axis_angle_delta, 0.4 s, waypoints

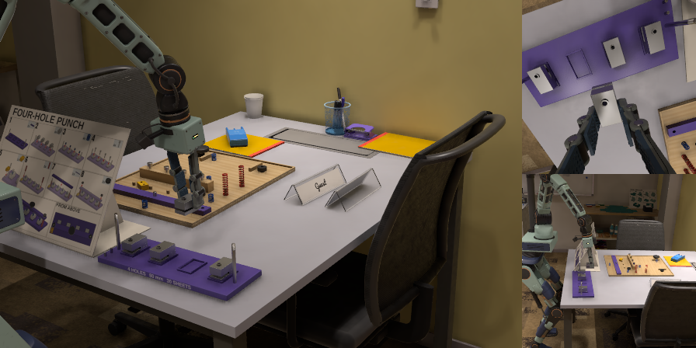R 388 -292 152, 18 1 -98, -3 100 1, 30. Base. Camera -712 -1403 762, 72 60 -34, 63 -78 -2

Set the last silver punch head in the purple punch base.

position: -4.4 -4.7 -6.6; rotation: -0.05 -0.02 1.00 4.6; gripper: 2.0
base: 0.0 0.0 0.0
